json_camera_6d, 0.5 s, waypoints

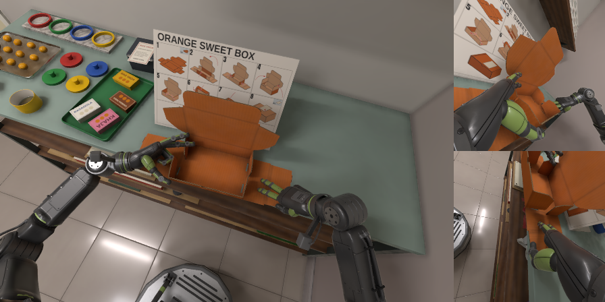R 181 189 646, 8 58 81, -66 -58 48, 64, tips 24 75 101, 28 147 93, -2 162 90, -10 37 59, -21 38 54. L -148 46 626, 87 49 -6, -49 84 -25, 96, tips 16 3 124, 27 -143 97, 1 -132 121, -10 -37 59, -21 -38 54. Base. Camera 1510, 6 -46 -89
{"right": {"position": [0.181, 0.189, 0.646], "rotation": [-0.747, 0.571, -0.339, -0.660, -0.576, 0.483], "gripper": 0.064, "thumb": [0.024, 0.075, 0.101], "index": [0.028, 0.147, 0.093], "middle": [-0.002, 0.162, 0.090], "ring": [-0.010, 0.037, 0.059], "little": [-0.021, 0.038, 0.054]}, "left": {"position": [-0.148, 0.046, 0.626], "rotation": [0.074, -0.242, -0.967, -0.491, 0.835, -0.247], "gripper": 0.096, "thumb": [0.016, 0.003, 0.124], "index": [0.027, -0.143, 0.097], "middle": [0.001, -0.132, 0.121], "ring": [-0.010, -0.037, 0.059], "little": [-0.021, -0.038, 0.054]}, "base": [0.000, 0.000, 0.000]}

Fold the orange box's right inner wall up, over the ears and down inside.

{"right": {"position": [0.182, 0.195, 0.657], "rotation": [-0.756, 0.556, -0.345, -0.645, -0.544, 0.537], "gripper": 0.046, "thumb": [0.024, 0.075, 0.102], "index": [0.022, 0.134, 0.106], "middle": [0.012, 0.148, 0.107], "ring": [-0.010, 0.038, 0.059], "little": [-0.021, 0.038, 0.055]}, "left": {"position": [-0.146, 0.049, 0.632], "rotation": [0.095, -0.299, -0.950, -0.499, 0.811, -0.305], "gripper": 0.096, "thumb": [0.017, 0.003, 0.124], "index": [0.027, -0.143, 0.098], "middle": [-0.014, -0.122, 0.125], "ring": [-0.010, -0.037, 0.058], "little": [-0.021, -0.038, 0.055]}, "base": [0.000, 0.000, 0.000]}
